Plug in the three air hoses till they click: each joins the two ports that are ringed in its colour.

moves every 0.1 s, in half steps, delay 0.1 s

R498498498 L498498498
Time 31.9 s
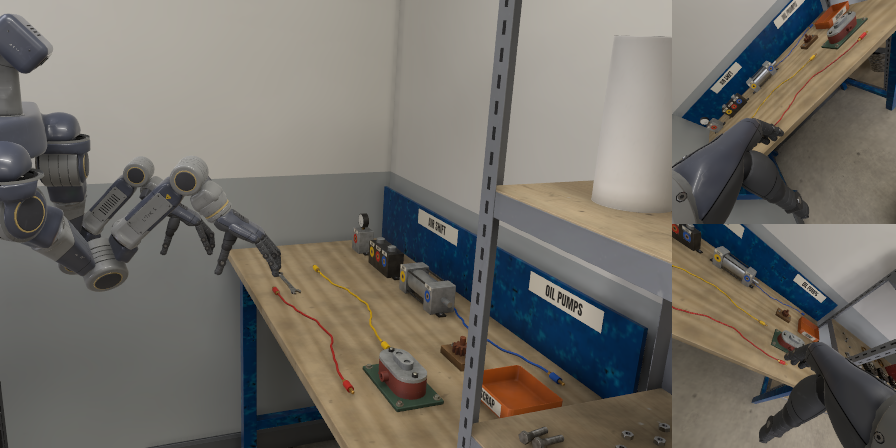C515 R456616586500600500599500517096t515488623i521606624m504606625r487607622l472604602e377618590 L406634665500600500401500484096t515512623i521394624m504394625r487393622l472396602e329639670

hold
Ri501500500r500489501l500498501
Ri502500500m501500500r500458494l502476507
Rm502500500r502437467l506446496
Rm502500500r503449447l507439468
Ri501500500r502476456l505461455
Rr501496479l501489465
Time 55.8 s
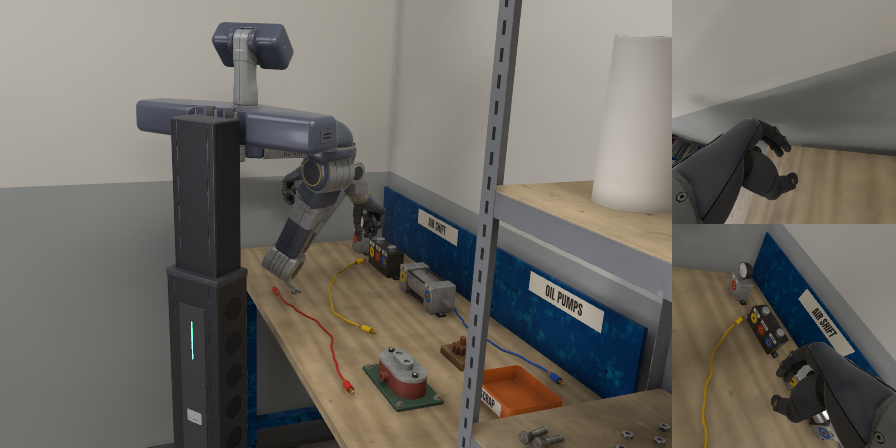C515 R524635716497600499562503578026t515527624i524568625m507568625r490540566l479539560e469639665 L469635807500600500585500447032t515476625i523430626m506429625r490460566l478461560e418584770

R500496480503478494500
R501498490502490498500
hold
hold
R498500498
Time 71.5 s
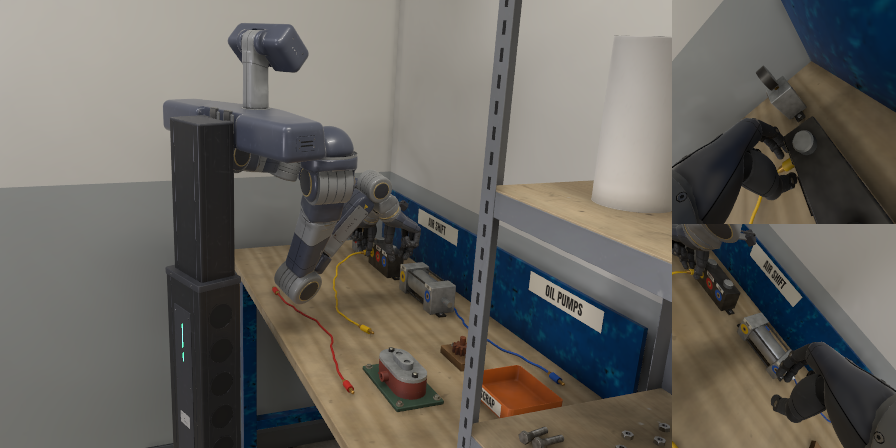C515 R545635672500600500576500565026t515527624i524568625m507568625r490540566l479539560e480642638 L528666774500600501534501406028t514475625i524431625m506434625r490460560l478459554e463593757

Li500503501r500500502
Li500502500r500500502l501501503
Lr500500502
Lt500495500i500505500m500504500r500501503l500500502
L500500498t500494500m500505500
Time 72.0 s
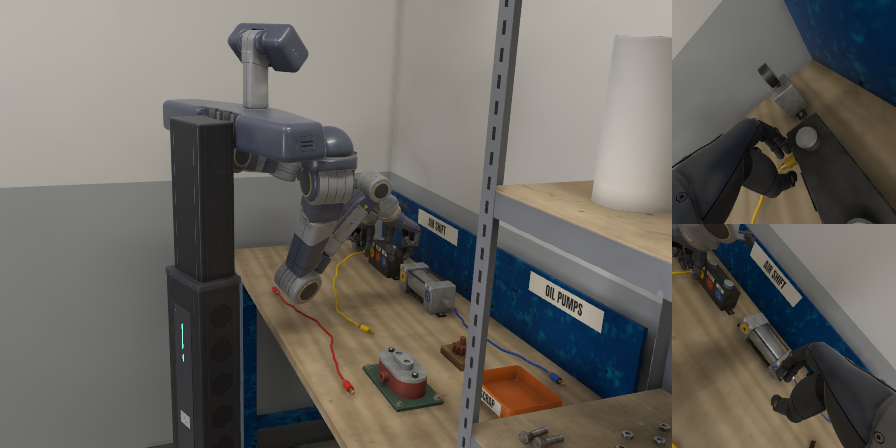C515 R545635672500600500576500565026t515527624i524568625m507568625r490540566l479539560e480642638 L527666774500600500534501406023t515472625i524434625m506434625r490460564l479461559e462593757

Li500505500m500505500r500500502
L500500500t500495500i500506500m500505500
Lt500499500i500506500m500505500
Li500506500m500505500
Li500501499m500506499
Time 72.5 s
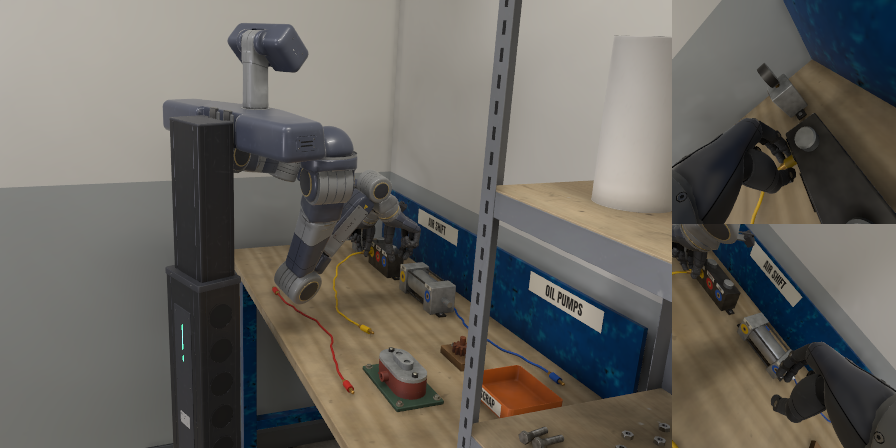C515 R545635672500600500576500565026t515527624i524568625m507568625r490540566l479539560e480642638 L527666774500600500534501406012t514469625i524441626m506442626r490460566l478461560e462593757

Lm500506500
Lt501496499i499504499m500501500
Lt503476492i498514496m499508495r500500498l501499498
L500498496t506458479i496523491m498517488r500500497
L508498497498502498500t508448466i494529485m498524483l501500497
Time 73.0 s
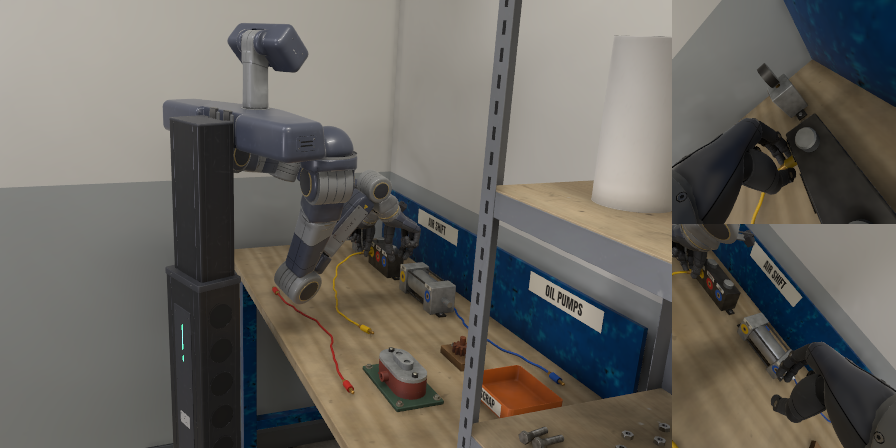C515 R545635672500600500576500565026t515527624i524568625m507568625r490540566l479539560e480642638 L527666774500600500534500406009t515468625i524443626m506445625r490460565l479461559e462593757

L517498496498502496500r500500497l501500497
L523498495500502496500t509450467i498529484r500500497
L529496495501504494500t510450467i496530484m498525484r500500497l500500498
L529496495i494531484r500500497l500500498
L525496495
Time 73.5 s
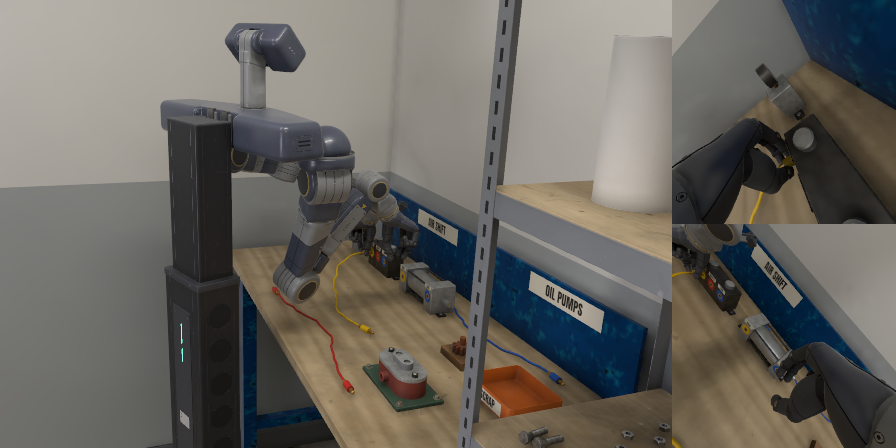C515 R544634672500600500576499565026t515527624i524568625m507568625r490540566l479539560e480642638 L528666774501600500534499406007t513465624i523442626m506445625r490460560l479461555e463593756

L515498496500502498500t510450467m498526483r500499497l500499498
L506498499500502500500
L502498498500500500500
L500498498t510449467r500499498l500499498
L500498498
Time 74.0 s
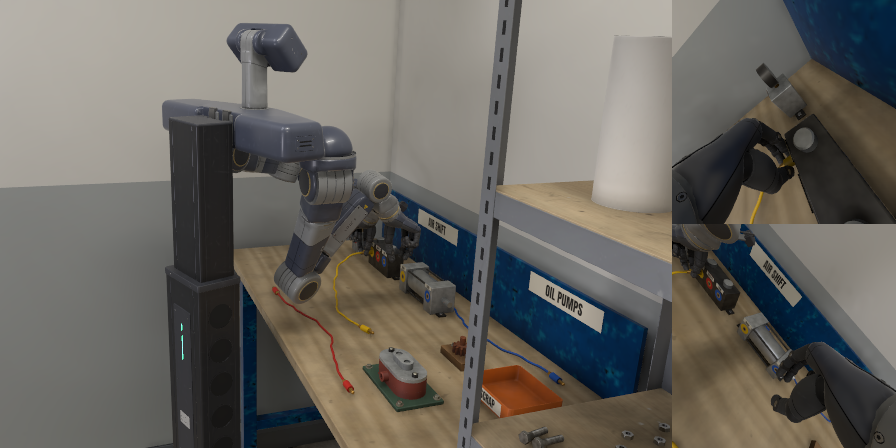C515 R545635672500600500576500565026t515527624i524568625m507568625r490540566l479539560e480642638 L528666774500600500535500406007t514466624i525442626m506445625r490459557l478459552e463594757

hold
Lm497527483r499499499
hold
L500498498500500500500
hold
hold
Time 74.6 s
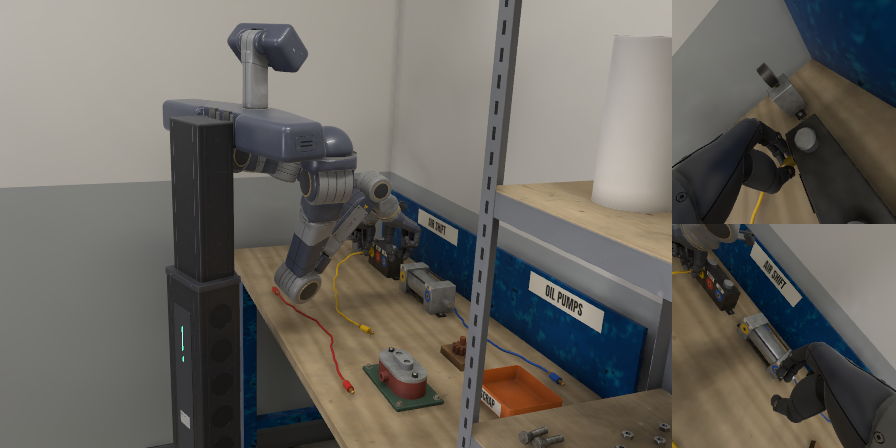C515 R545635672500600500576500565026t515527624i524568625m507568625r490540566l479539560e480642638 L527666774500600499535499406007t515466624i525443626m507445625r490458556l478459551e462594757

hold
L498498498500500500500
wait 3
R500500496500500498500 Lt508449468i492528486r500499500
R516500486505506491500 Lt507453473i493527487m497523486r500499501l500500501
R533500476508510483500 L500500498502502500500t503474489i496512494m499508494r500502503l501502502
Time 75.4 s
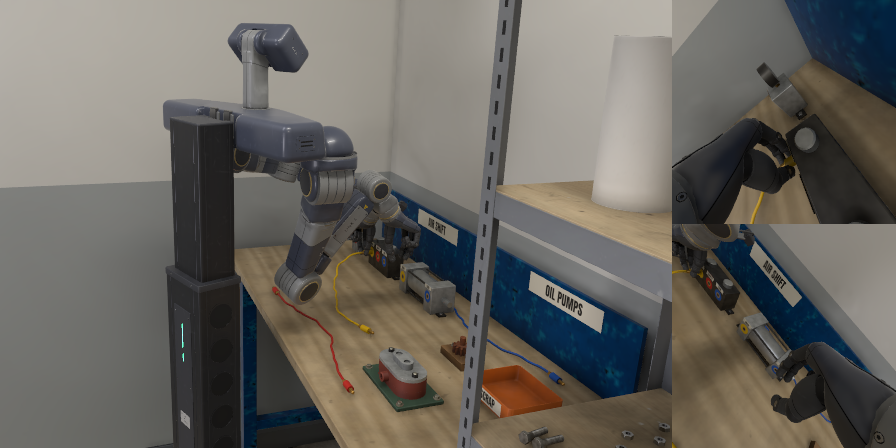C515 R545635671501600501576498565026t515527624i524568625m507568625r490540566l479539560e480642638 L527666774500600499535499406007t515466624i525443627m507445626r490457556l478459551e462594757

R533500474508510481500 Lt500500499i499495499m500492499r500502505l501502505
R527500479508510485500e519516424 Lt500507500i501489499m500488500r500502508l501502507
R524500483506508487500e502506450 Lt500509500i500491499m500488500
R524496487506506485500e469496488 Lt500509500i499493499m499492500r500500504
R522498484506508485500e437484525 Lt500504500i499498500m499498500r500500502
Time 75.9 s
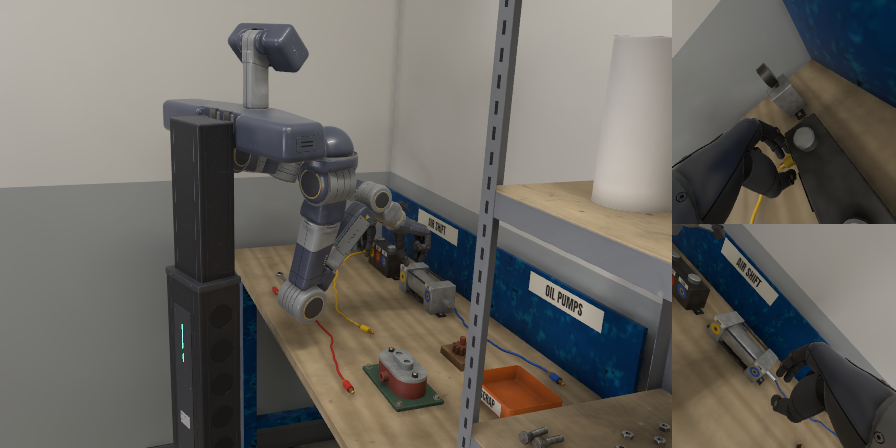C515 R556635666519598508580480557026t515527624i524568625m507568625r490540566l479539560e481646620 L528666774500600500534500406027t515474624i524432625m507432625r490460565l479461559e462594757

R522500482506508487500e427474540 Lt500500501i500501500l500500501
R529502477508510483500e422464547
R550502466511516471500e406448559 Lt500499500i500501500
R568504454517522460500e415442558 L498492498
R577504447520526454500e445452542 L495470495
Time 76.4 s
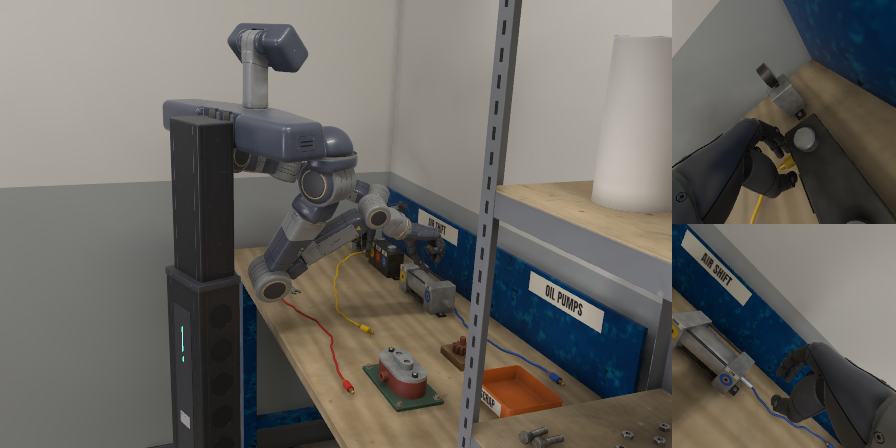C515 R566635660537592513580461546026t515527624i524568625m507568625r490540566l479539560e463638630 L528666774500600500534500406027t515474625i524433625m506432625r490460566l478461560e462594757

R579504447518526454500e477476523 L487448492
R577502449517526456500e502500504 L472430483500502500500
R572502454519524458500e517516490 L461422473500504500500
R555502464514518467500e524520487 L466438464500508500500
R536502472509512479500e520516488 L483466458500514500500
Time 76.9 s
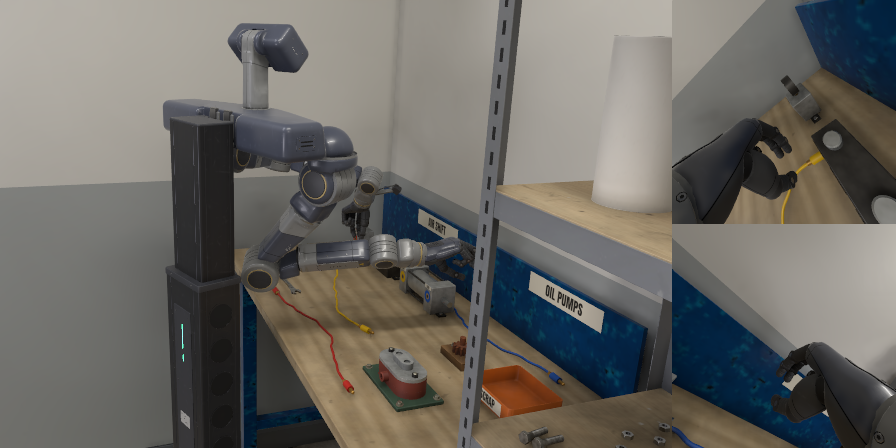C515 R588635647573567514565426519026t515527624i524568625m507568625r490540566l479539560e458634635 L521650770500600500532500405027t515474624i524433625m506432625r490460566l478461560e456587762

R526500483506508485500e517512490 L493482457500516500500
R524500487506508487500e517512492 L495486457500516502500
R524500487506508487500e519512492 L493486457500516502500
R522502486505506489500e519510496 L494486447500518500500
R520502484505506491500e519508506 L494488433500524500500
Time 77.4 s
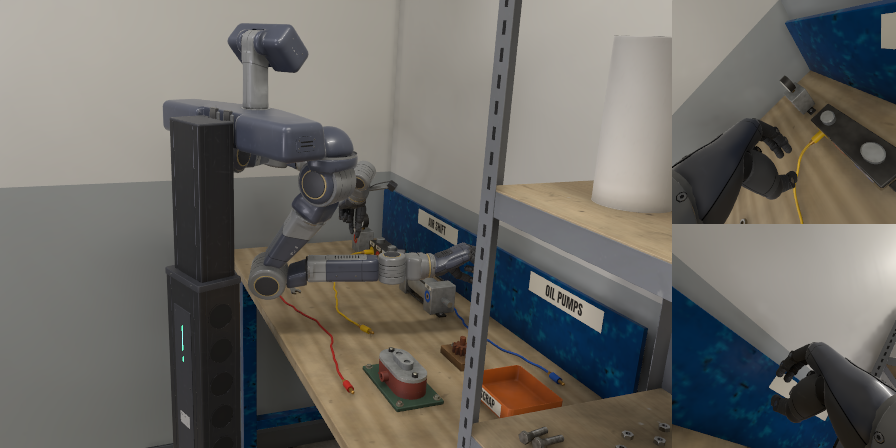C515 R596635642583555511554417509026t515527624i524568625m507568625r490540566l479539560e463638632 L519645756500600500515500401027t515474624i524433625m506432625r490460566l478461560e454584763

R520502486503506490500e520500533 L495492421500528500500
R516498488503506490500e517494540 L496498411500534500500
Re509496523 L496508395498540500500
L494518384498542500500
R498498498 L494524382500544500500
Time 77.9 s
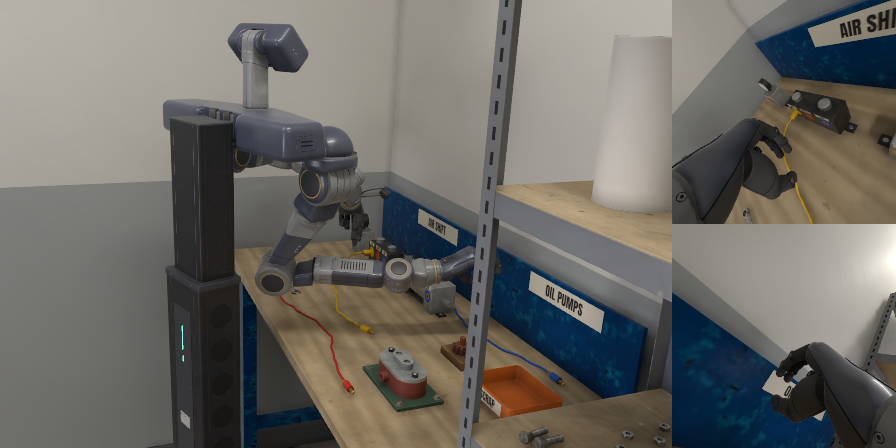C515 R600636640586550509550414505026t515527624i524568625m507568625r490540566l479539560e466637638 L518645733500600500485500401027t515474624i524433625m506432625r490460566l478461560e458584761

L495528393500540500500e550514468
L495530407500534502500e546514469
L497524427500528500500e535514474
L496520447498520500500e525510479
L496512467498512500500
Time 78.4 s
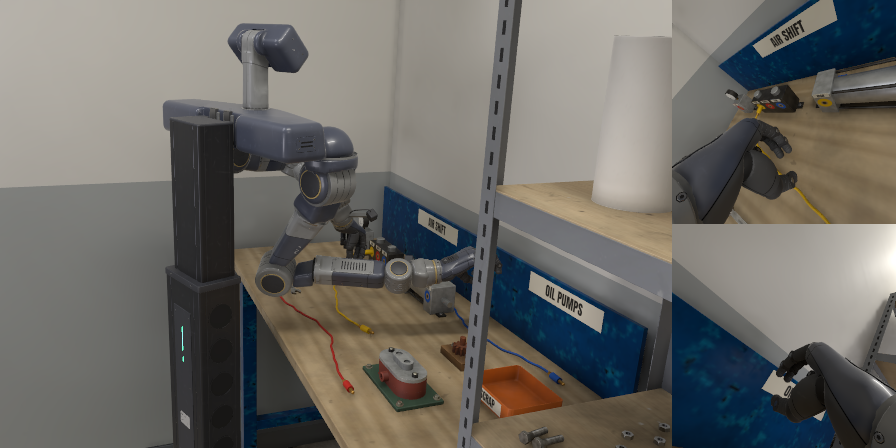C515 R600635640586550509550414505026t515527624i524568625m507568625r490540566l479539560e467638638 L517653708500600501454501411027t515474624i524433625m506432625r490460566l478461560e471589753

hold
hold
hold
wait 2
R498498500 L500500500
hold
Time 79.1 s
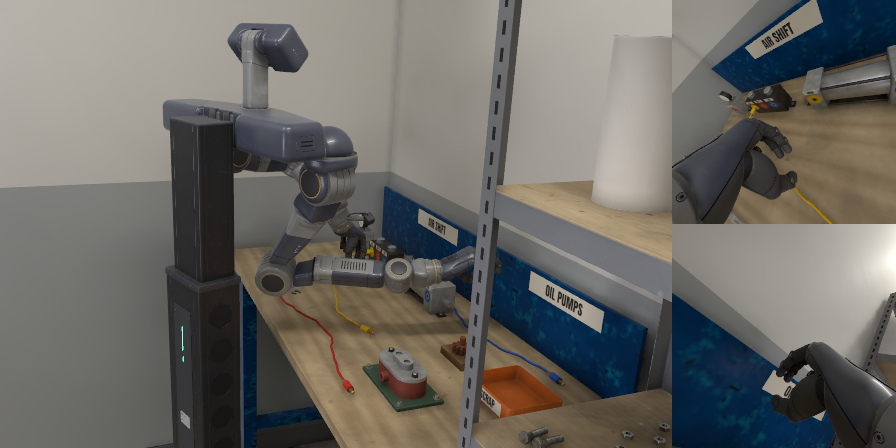C515 R600635640586550509550413505026t515527624i524568625m507568625r490540566l479539560e467637638 L517654705500600500451500413027t515474624i524433625m506432625r490460566l478461560e473590752

hold
hold
B498498496
B492494484
B483487467
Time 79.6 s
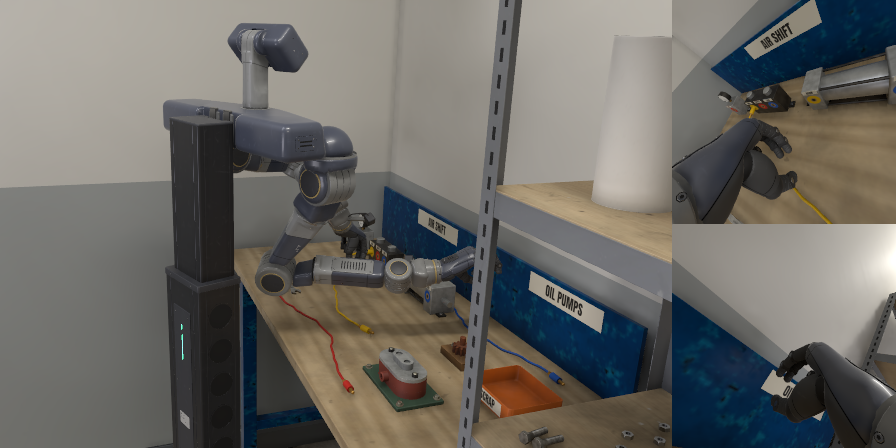C515 R600635638586550508550413505026t515527624i524568625m507568625r490540566l479539560e466637638 L518654705500600500450500413027t515474624i524433625m506432625r490460566l478461560e473590751

B475482452
B470478442
B467476436
B466475435
B469477440
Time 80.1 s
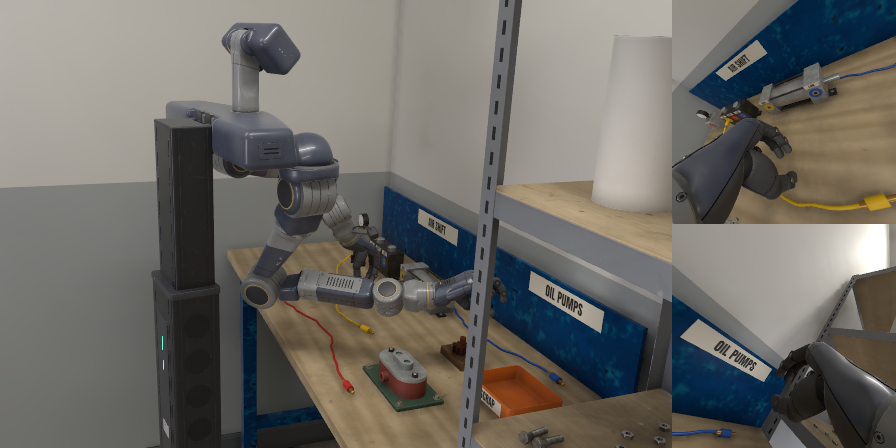C515 R591635588586550490550413494026t515527624i524568625m507568625r490540566l479539560e461637618 L524654670500600500433500425027t515474624i524433625m506432625r490460566l478461560e489590728

B474481449
R499498506 B481487462
B489493479
hold
hold
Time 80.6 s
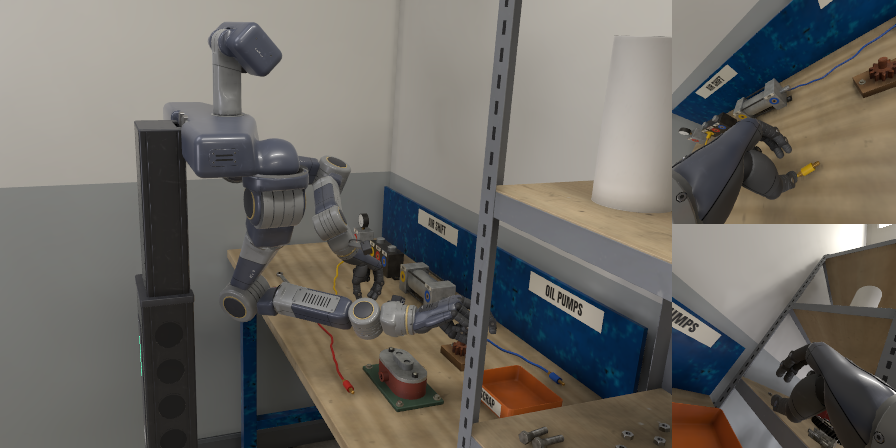C515 R578635555584550478548413487026t515527624i524568625m507568625r490540566l479539560e453637601 L524654645500600500423500436027t515474624i524433625m506432625r490460566l478461560e498590705

hold
hold
hold
hold
hold
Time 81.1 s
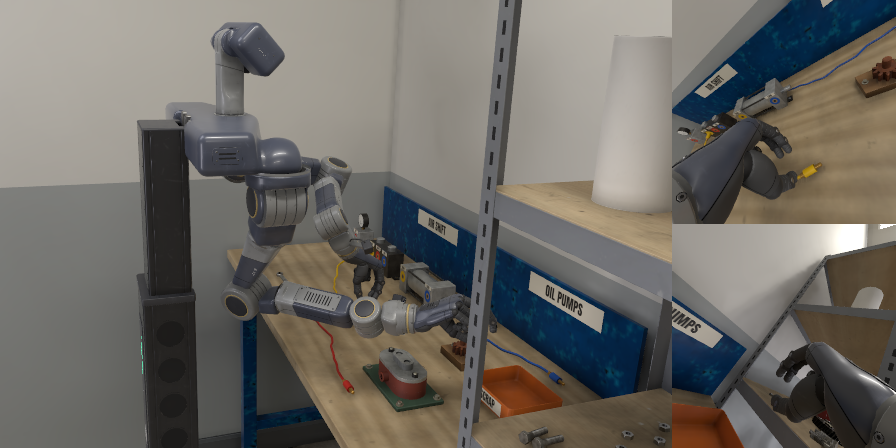C515 R578635556584550478548413487026t515527624i524568625m507568625r490540566l479539560e453637601 L524654646500600500424500436027t515474624i524433625m506432625r490460566l478461560e499590705

hold
hold
hold
L498520500t500501500i500499500
L498540502
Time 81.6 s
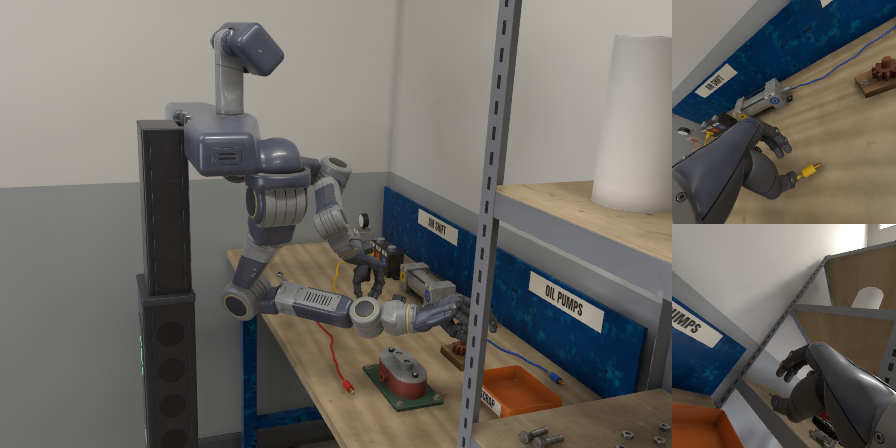C515 R579635556584550478549413487026t515527624i524568625m507568625r490540566l479539560e453637601 L524656646500600500423500436027t515474624i524432625m506432625r490460566l478461560e498591705

L500554504
L499558506e494520497
L500554504
L498546500
L498538500
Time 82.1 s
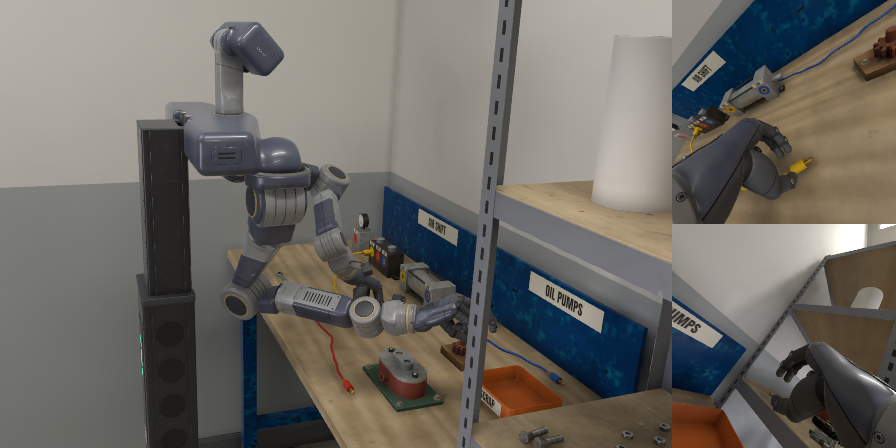C515 R579635556584550478549413487026t515527624i524568625m507568625r490540566l479539560e453637602 L524670647500600500424500436028t515475624i524432625m506432625r490460566l478461560e497597704

L498530500
L498522500
L498516500
L498508500e504498496
hold
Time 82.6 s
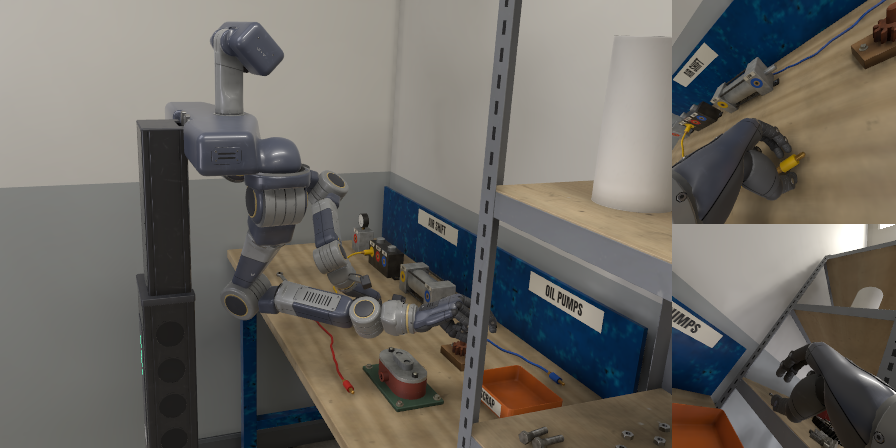C515 R578635556584550478548413487026t515527624i524568625m507568625r490540566l479539560e453637602 L524676647500600500424500436028t514475624i524432625m506432625r490460566l478461560e496600703

Lm500499500
hold
Lt501497500i500504500m500504500
Lt501496500
Li500505500m500505500
Lt501495500i500505500m500505500
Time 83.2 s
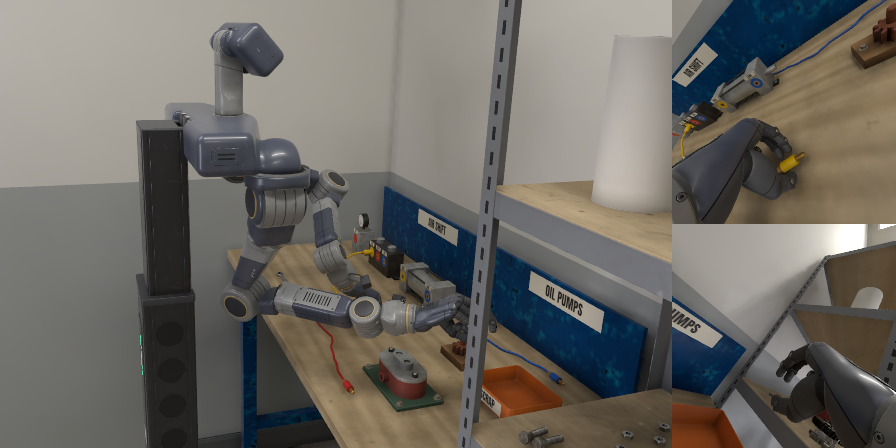C515 R578635556584550478548413487026t515527624i524568625m507568625r490540566l479539560e453638601 L524676647500600500423500436026t514475624i524434625m506435625r490460566l478461560e497599703

Li500505500m500505500
Lt501495500i500505500m500505500
Lt501494500i500505500m500505500
Lt501493500i500505500m500505500
Lt501492500i500505500m500505500
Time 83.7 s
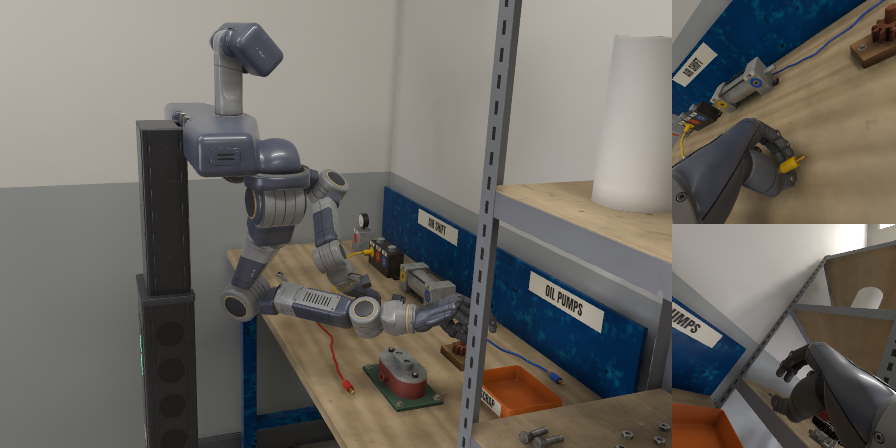C515 R578635556584550478548413487026t515527624i524568625m507568625r490540566l479539560e453638601 L524676647500600499423499436016t514473625i524441625m506442625r490460566l478461560e497599703

Lt501496499i500506500m500500499
hold
Lt503474491i497509496m499510495r500500499l501499499
Lt506455479i495517491m499520490r500500497l501500497
Lt509444466i494524486m498525485
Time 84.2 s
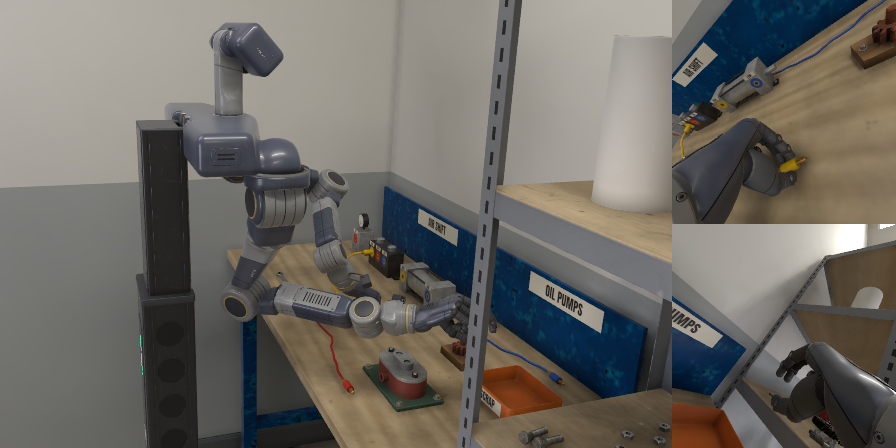C515 R579635556584550478548413487026t515527624i524568625m507568625r490540566l479539560e453638601 L524676647500600499423500436012t514472625i524446626m506444625r490460566l479461559e497599703

Lt509446466i496526485r500500497l501500497
Lt508448467i498527485r500500497l501500497
hold
Li495526485r500500497l500500498
hold
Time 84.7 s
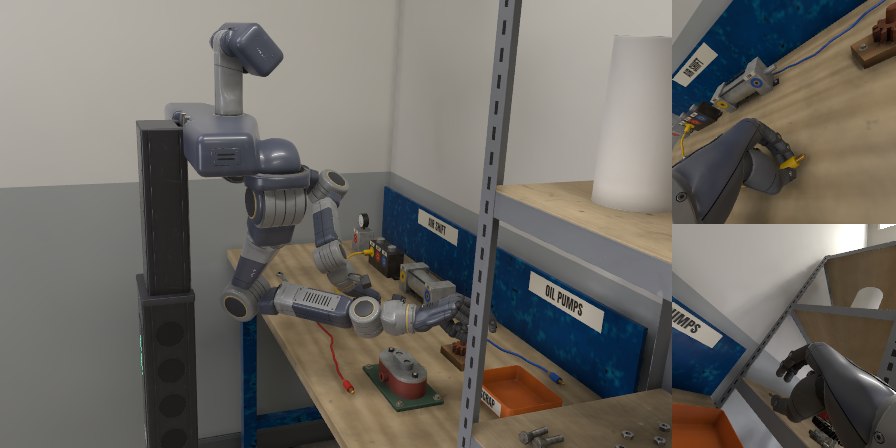C515 R578635556584550478548413487026t515527624i524568625m507568625r490540566l479539560e453638601 L524676647500600500423500436009t515469625i523445625m506445625r490460561l479461555e497599703

Lm498524484r500499497l500499498
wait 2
Lr500499498l500499499
hold
L498500500
L498484500t507448467r499499499l500499499
L498462500
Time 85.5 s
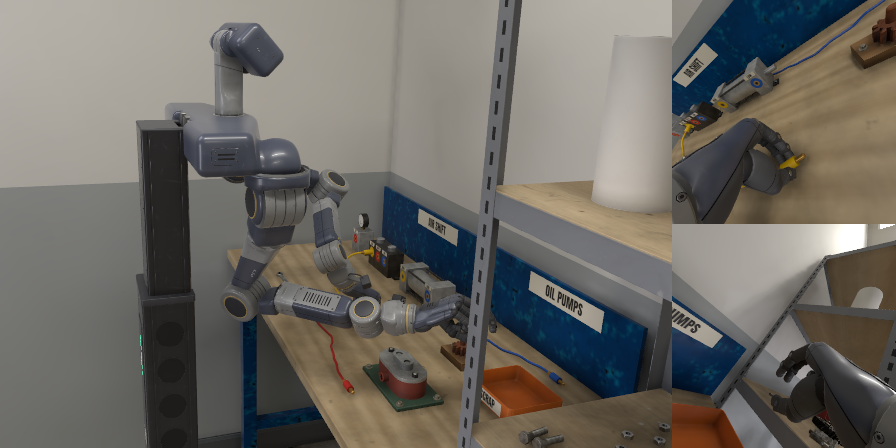C515 R579635556584550478549414487026t515527624i524568625m507568625r490540566l479539560e453638601 L524675647500600500423500436009t515469625i523445625m506445625r490458556l478459551e497599703

L498434502
L497416508500496500500e504458517
L497406524500486500500e499454522
L495406544500474500500e494446530
L490426567500460500500e492426533
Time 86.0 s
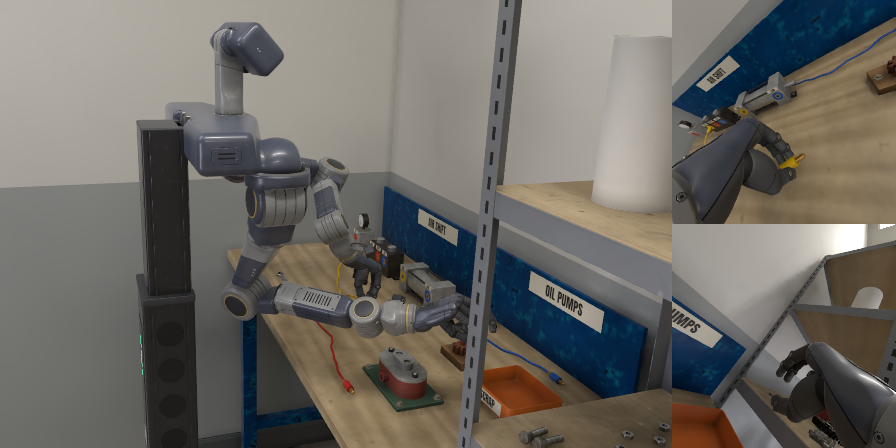C515 R579635556584550478549413487026t515527624i524568625m507568625r490540566l479539560e453637601 L524652653500600499431500428009t515469625i523445625m506445625r490458556l478458551e496588709

L490450585502450500500e485418539
L489470593502444502500e480420536
L489484595500442502500e470436535
L489498593500442500500t506448468i495526486m498525484r500499500e461470544
L489508593500444500500e454502545
